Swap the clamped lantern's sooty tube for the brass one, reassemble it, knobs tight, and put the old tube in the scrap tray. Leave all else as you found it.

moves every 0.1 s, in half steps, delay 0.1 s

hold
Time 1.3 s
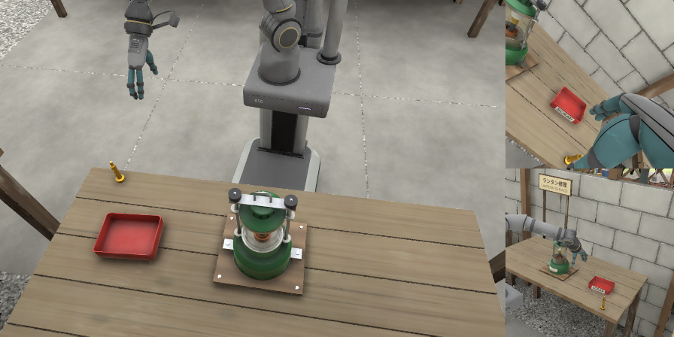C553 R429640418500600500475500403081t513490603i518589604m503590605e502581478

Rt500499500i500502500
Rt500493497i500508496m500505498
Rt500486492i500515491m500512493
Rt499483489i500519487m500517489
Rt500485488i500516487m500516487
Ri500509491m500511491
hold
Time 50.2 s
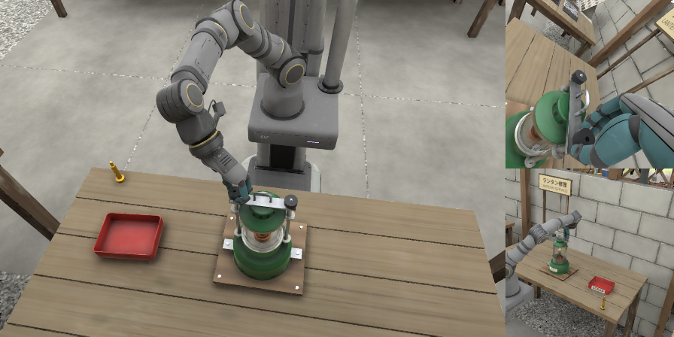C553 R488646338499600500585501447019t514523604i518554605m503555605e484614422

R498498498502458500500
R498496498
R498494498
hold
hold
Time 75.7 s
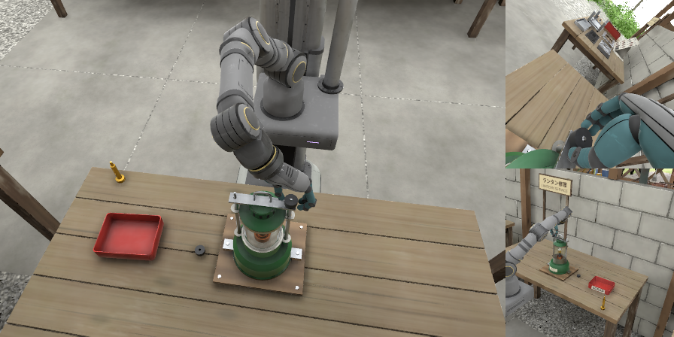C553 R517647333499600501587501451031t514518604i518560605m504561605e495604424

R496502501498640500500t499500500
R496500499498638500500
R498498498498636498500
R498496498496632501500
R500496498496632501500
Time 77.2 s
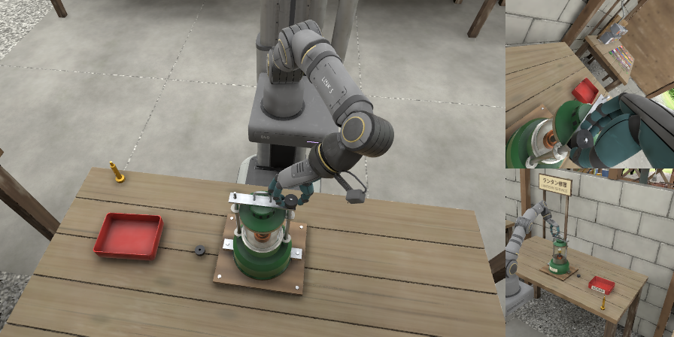C553 R516647333500600500402500519024t512519604i518555606m504556605e526614405

R500500502t502518495i499490496m500496498
R500500502500504500500t503524492i499485494m501493497
Ri499486495
Ri499485495m500493498
R498498500500498500500
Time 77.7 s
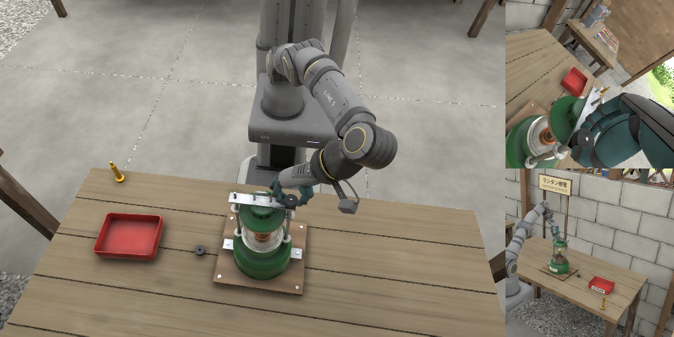C553 R516647333500600500404500528020t512522604i518555605m504555604e526616404

R498498500500480500500
R498498500500454500500t502517495i499488496m500496498e477446546
R498498500500420500500t501514496i499489497m501496499
R498498500500390500500t501515496
R500498502500372500500t501517495i500488496
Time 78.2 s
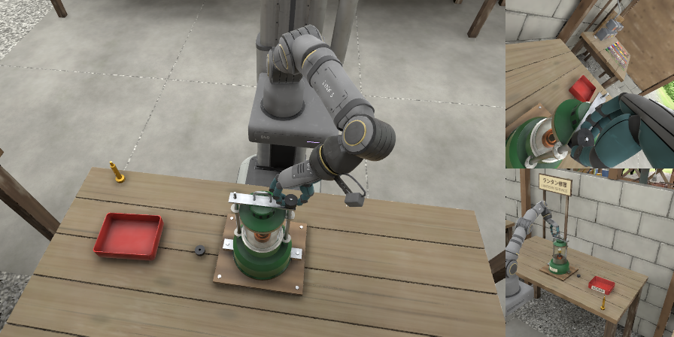C553 R516647333500600500400500498020t513522604i517555605m503555605e522605414

R500500502500366500500t502520494i500487496m500495498
R500500502500364500500t502523493i500486495m500494498
R500500502500362498500
R498500502500364498500i499485495
R498500502500366500500
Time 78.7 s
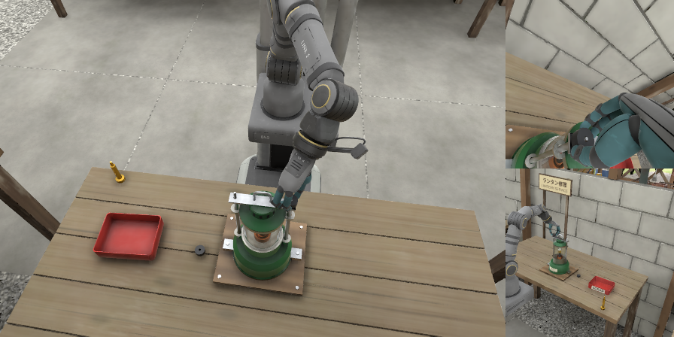C553 R517647333500600501446501416019t513523604i519555605m503555605e517593435

R496500501498368500500
R496500501498366498500e435514488
R496498499500364498500t501519493i497484494m501492497
R496498499499362496500
R496498499499360496500
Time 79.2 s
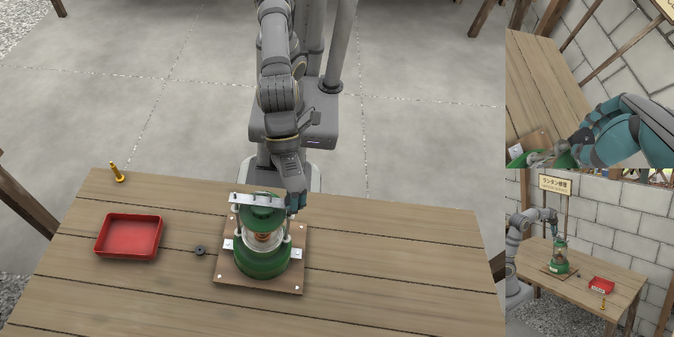C553 R517647334498600501540502408019t513524604i519555605m503555605e504597433

R496498499499360496500
R496498499499366496500
R496498499499374496500
R496498499502398498500
R496500499502424498500t498519493i500486495m501494497
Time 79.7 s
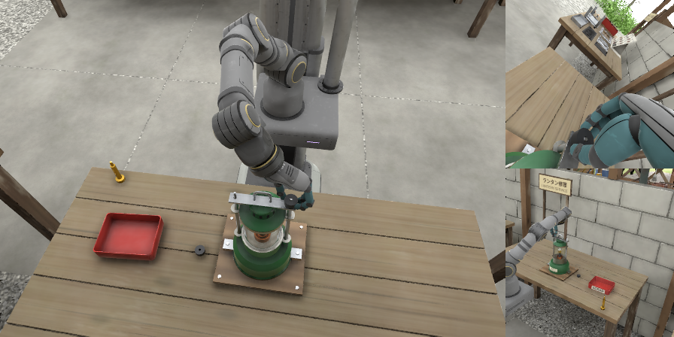C553 R516647334499600499598500482019t516523604i517555605m503554605e495617410

R496500501502452500500t498509498i500494498m500497499
Rt499500500i499500500m500501500
R498500500502504500500t499498500i499501500
R498500500502532500500t498498500i499501500m500502500
R498498500500560500500t499498500i500501500m500502500
